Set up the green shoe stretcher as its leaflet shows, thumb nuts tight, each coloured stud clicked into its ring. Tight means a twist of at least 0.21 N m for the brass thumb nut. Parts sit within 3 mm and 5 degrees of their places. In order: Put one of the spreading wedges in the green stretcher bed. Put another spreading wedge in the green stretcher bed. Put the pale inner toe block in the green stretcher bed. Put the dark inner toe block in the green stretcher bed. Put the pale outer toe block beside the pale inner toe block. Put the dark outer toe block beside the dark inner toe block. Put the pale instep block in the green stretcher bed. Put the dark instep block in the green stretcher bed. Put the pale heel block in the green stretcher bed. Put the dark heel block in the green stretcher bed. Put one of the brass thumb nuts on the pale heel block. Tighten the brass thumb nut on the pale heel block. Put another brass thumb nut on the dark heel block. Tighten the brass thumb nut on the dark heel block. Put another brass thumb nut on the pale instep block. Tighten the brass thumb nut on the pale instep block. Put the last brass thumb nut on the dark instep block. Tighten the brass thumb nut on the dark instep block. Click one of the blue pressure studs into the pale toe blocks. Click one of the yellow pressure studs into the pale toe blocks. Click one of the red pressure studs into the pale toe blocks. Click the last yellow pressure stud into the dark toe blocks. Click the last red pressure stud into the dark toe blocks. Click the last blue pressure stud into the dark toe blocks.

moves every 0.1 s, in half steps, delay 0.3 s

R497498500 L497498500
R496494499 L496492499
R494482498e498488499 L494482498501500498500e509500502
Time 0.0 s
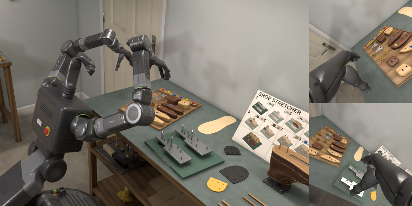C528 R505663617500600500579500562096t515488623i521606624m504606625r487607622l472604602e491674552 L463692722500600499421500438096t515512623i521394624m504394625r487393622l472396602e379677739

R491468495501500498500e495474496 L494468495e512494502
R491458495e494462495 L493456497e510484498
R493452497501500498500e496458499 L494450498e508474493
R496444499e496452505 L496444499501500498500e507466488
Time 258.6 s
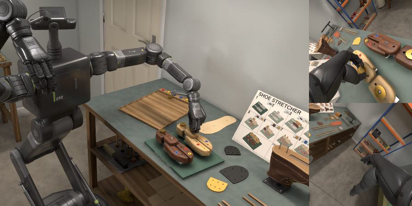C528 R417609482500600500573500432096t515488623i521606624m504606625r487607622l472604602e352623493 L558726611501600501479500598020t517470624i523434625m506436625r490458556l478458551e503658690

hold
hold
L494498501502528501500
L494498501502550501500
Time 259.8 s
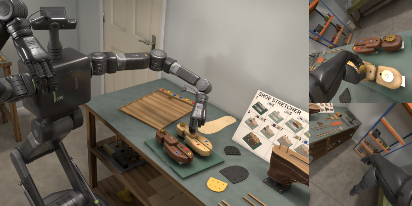C528 R417609483500600500573500432096t515488623i521606624m504606625r487607622l472604602e352622493 L559726610501600499528501596019t517470624i523433625m506438624r490457556l478458551e509662679

hold
hold
hold
L493498502502528501500t495466485i497521493m500512495
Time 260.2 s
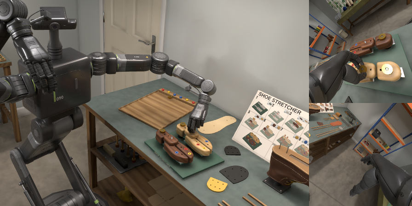C528 R418609482500600500573500432096t515488623i521606624m504606625r487607622l472604602e352622493 L559726610501600499550500587019t518470624i524433625m505438624r490457556l478458551e511664672

L493498502502548501500t495465484i497522492m500513494
L493496502502542501500i496522492
hold
Lm502513494
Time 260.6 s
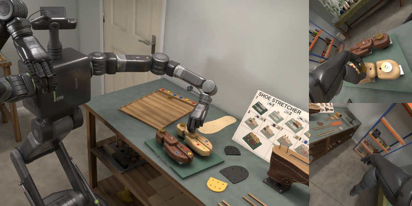C528 R417609483500600500573500432096t515488623i521606624m504606625r487607622l472604602e352622493 L559726610500600499559500581018t518469624i525434625m504438624r490457556l478458551e512664670

hold
hold
L493498502502528501500t493466484
L493496502502550501500
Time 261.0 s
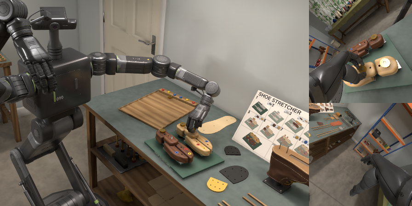C528 R418609482500600500573500432096t515488623i521606624m504606625r487607622l472604602e352622493 L559726610500600499568501573018t518469624i525434625m504438624r490457556l478458551e513665664

L493496502503542500500
L493496502503520500500
L492496507t495464483i495525491m501513494
Lt515470486i496522492m500513493
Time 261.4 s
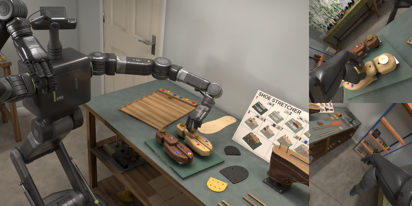C528 R417609482500600500573500432096t515488623i521606624m504606625r487607622l472604602e352622493 L559726610500600499581501559018t519469624i525434625m504439624r490457556l478458551e514666658

Lt515484493
Lt513490496i498514494m499512494l500500501
Lt510507503i498502498m499502498r500502504l501501504
Lt506526508i499491501m499490501r500503508l501502506
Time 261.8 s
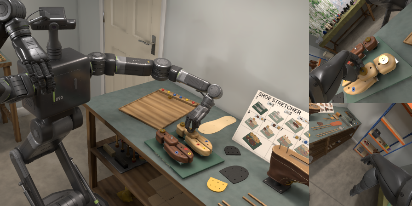C528 R416609482500600500573500432096t515488623i521606624m504606625r487607622l472604602e352622493 L557726609500600499584500555000t505446615i524441624m507441624r490457556l478458551e515666656

Lt507534509i500487501m500487501r500502506l501502507
Lt508539510i500486502m499489502
Lt511539508i500492501m500494501r500500502l500501503
Lt515539506i500498500r500500502
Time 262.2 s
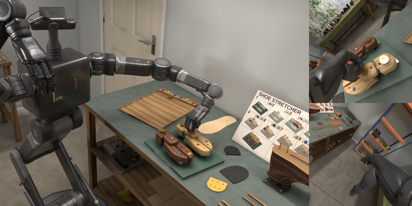C528 R417610482500600500573500432096t515488623i521606624m504606625r487607622l472604602e352622493 L558725608500600499584501554000t506450616i524436624m507436624r490460562l479460555e515666655

Lt519542505r500500502
Lt522543504r500500502
Lt522543503
L510498536t522544502
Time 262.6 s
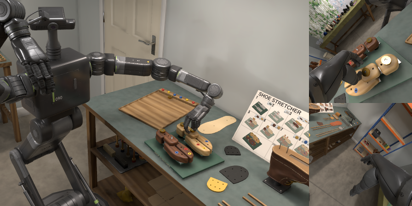C528 R416610481500600500573500432096t515488623i521606624m504606625r487607622l472604602e352622493 L557724607500600498585501553020t506462619i524426625m507427626r490460565l478461559e515665655

L510472544507490501500t519545501e496478525
L509458574507480501500t517545500e490468564
L492458586500470500500t496495500
L481474613500458500500t490476502
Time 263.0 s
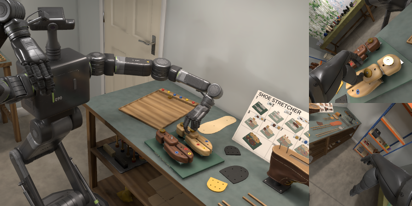C528 R416610481500600500573500432096t515488623i521606624m504606625r487607622l472604602e352622493 L557723608500600499585500553041t517483625i524427625m507427626r490460566l478461559e515665654

L477484628500452500500t490473502
L476492638500450500500
L477496640500450500500
L478498642500450500500
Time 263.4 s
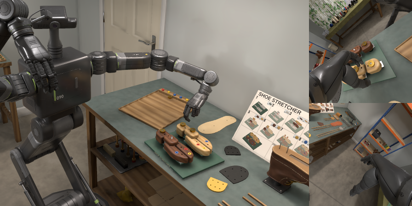C528 R418609483500600500574500432096t515488623i521606624m504606625r487607622l472604602e352622493 L556717628500600500570500571049t519491625i524427625m507427626r490460566l478461559e511661675

L479498640500450500500
L479498640500450500500t500499500
L479498637502452501500
L479498637502452501500e425500561
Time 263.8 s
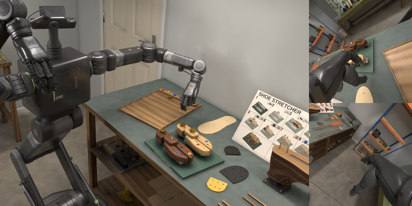C528 R417609483500600500573500432096t515488623i521606624m504606625r487607622l472604602e352622493 L552717656500600500542500591039t515481625i524427625m507427626r490460566l478461559e497660700

L481498639500452500500
L481498639500450500500
L481498639500450500500
L479500637500450500500
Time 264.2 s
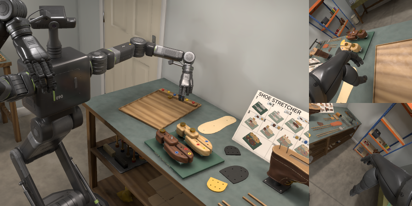C528 R417609483500600500573500432096t515488623i521606624m504606625r487607622l472604602e352622493 L548717684500600500509500600038t515480625i524427625m507427626r490460566l478461559e481658714

L480504636500452500500
L480514636502452501500
L481528631502452501500
L483550620503458500500
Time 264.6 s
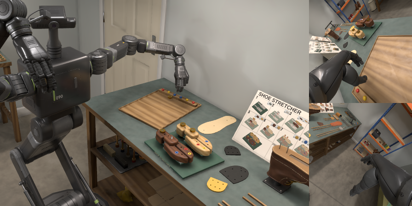C528 R417609483500600500573500432096t515488623i521606624m504606625r487607622l472604602e352622493 L544717712500600499475501597038t515480625i524427625m507427626r490460566l478461559e469658722

L487572595503466500500
L493580563503476500500
L496572533e524554480
L501548511501496498500e518546484
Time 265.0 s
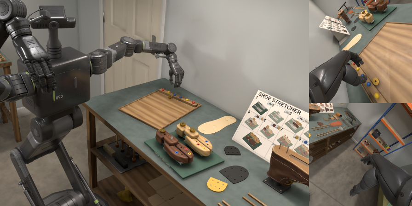C528 R417609483500600500573500432096t515488623i521606624m504606625r487607622l472604602e352622493 L540725738500600499447501584038t515480625i524427625m507427626r490460566l478461559e466661723

L500522500
L500504497
L500498497502500501500
hold
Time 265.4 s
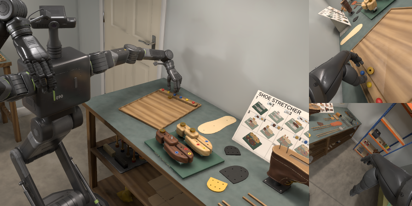C528 R417609483500600500573500432096t515488623i521606624m504606625r487607622l472604602e352622492 L540738745501600499440501580038t515480625i524427625m507427626r490460566l478461559e470671720

hold
hold
hold
L499496494
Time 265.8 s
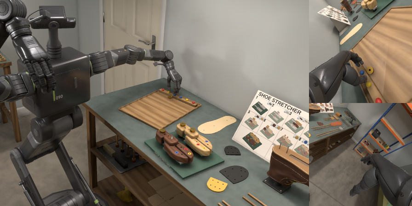C528 R417609483500600500573500432096t515488623i521606624m504606625r487607622l472604602e351622493 L540738745500600500440500580038t515480625i524427625m507427626r490460566l478461559e471672719

hold
hold
hold
L489510491500498500500t500499500m500501500
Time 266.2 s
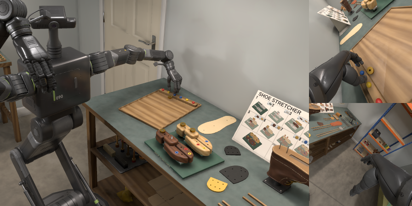C528 R417609483500600500573500432096t515488623i521606624m504606625r487607622l472604602e352622493 L540738744500600500440500580038t515480625i524427625m507427626r490460566l478461559e471671720

L481522485500496500500t500493499i499503500m500503499r500500499e456518516
L482534488t500498500i500502500m500501500r499500500
L490538490i500501500r499500500
L497536495r500500501
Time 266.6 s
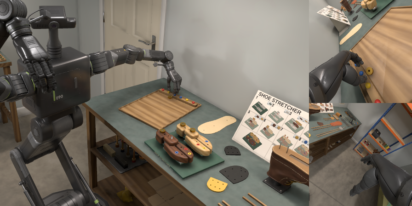C528 R417609483500600500573500432096t515488623i521606624m504606625r487607622l472604602e352622493 L539740744500600500439500579037t515479625i524427625m507427625r490460566l478461559e469671720

L501526496
L503512497
L500502497
hold
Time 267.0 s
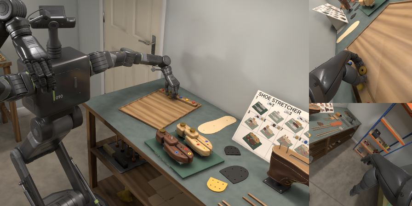C528 R417609483500600500573500432096t515488623i521606624m504606625r487607622l472604602e351622493 L537747742500600500438500579034t515477625i524428625m507428625r490460566l478461560e465677721

hold
L500498497
Lt500494500i500505500m500505500
L498498499
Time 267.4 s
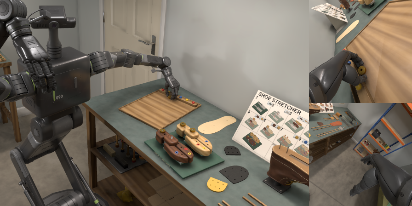C528 R417609483500600500573500432096t515488623i521606624m504606625r487607622l472604602e351622492 L537748742500600500438500579034t515478625i524428625m507428625r490460567l478461560e466678720

L498498499t500494500i500505500m500506500
Lt500494500i500505500m500506500
Lt500499500i500505500m500501500
Lt500495498i499502499m500502498r500500499
Lt501487496i499504498m499505497r500500497l501499498
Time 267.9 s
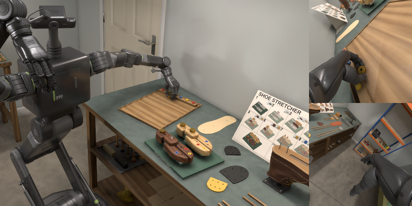C528 R417609483500600500573500432096t515488623i521606624m504606625r487607622l472604602e351622493 L536749743500600500438500579025t515473625i524433625m507433626r490460567l478461560e466678720

Lt502479493i498507497m499509496
L500482497t502479494i499509498m499510497r500500497l501500497
L501456496r500500497l501500498
L500426487i499510497r500500497l500500498
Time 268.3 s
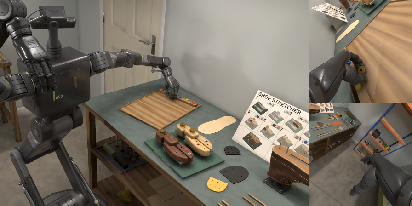C528 R417609483500600500573500432096t515488623i521606624m504606625r487607622l472604602e352622493 L536749743500600500438500579023t515472624i524434625m506434625r490460565l479461558e466678720

L499400476t501482494r500500497l500500498
L495388455500502500500r500500497l500500498
L497392428500506500500
L497410402500508500500r500499497l500499498
